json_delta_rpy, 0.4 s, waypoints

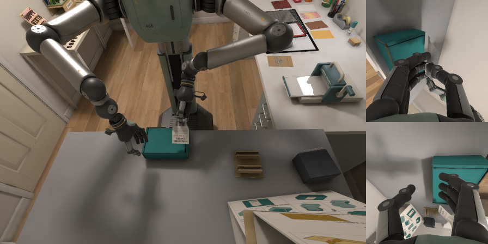R 627 -93 961, 17 26 -95, -98 0 -18, 50, tips 0 -35 145, 23 33 147, 0 33 146, -23 33 146. L 506 86 985, 79 -20 -58, 59 0 81, 0, tips 0 7 143, 23 -2 145, 0 -7 147, -23 -2 145. Base. Camera 981 194 1666, -56 -12 -82, -5 99 -11

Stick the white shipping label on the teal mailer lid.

{"right": {"position": {"x": -0.8, "y": 0.9, "z": 0.6}, "rotation": {"roll": -0.7, "pitch": -0.3, "yaw": -0.1}, "grip": 0.40, "thumb": {"thumb_x": 0.0, "thumb_y": -0.4, "thumb_z": 0.0}, "index": {"index_x": 0.0, "index_y": 0.5, "index_z": -0.3}, "middle": {"middle_x": 0.0, "middle_y": -0.1, "middle_z": 0.1}, "ring": {"ring_x": 0.0, "ring_y": 0.1, "ring_z": -0.1}}, "left": {"position": {"x": -6.3, "y": -70.4, "z": -20.0}, "rotation": {"roll": -0.2, "pitch": -8.6, "yaw": 0.1}, "thumb": {"thumb_x": 0.0, "thumb_y": -2.7, "thumb_z": -2.5}, "index": {"index_x": 0.0, "index_y": -0.1, "index_z": -0.4}, "middle": {"middle_x": 0.0, "middle_y": 6.0, "middle_z": -2.2}, "ring": {"ring_x": 0.0, "ring_y": -0.5, "ring_z": 0.0}}, "base": {"forward": 0.1, "left": 0.1, "turn_left": 0.0}}
